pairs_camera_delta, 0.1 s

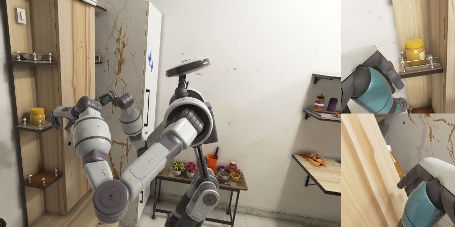R -496 -68 1497, -90 38 20, -3 -52 85, 104, tips 21 -4 153, 30 120 155, 6 120 155. L -554 65 1126, -37 68 63, 92 38 13, 19, tips 22 -39 153, 29 -78 154, 6 -79 154. Base. Camera 1629, 8 -96 -26

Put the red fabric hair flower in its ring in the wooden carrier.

R: position x=-4 y=-59 z=+4 rotation rx=+0.6 ry=-0.2 rz=+0.7 grip=-1 thumb thumb_x=+0 thumb_y=+1 thumb_z=+0 index index_x=-1 index_y=+0 index_z=+0 middle middle_x=+0 middle_y=+0 middle_z=+0 | L: position x=-11 y=-55 z=-7 rotation rx=-4.1 ry=+6.1 rz=+2.2 grip=+2 thumb thumb_x=+0 thumb_y=+2 thumb_z=+0 index index_x=+0 index_y=-1 index_z=+0 middle middle_x=+0 middle_y=+1 middle_z=+0 | base forward=+0 left=+0 turn_left=+0.0
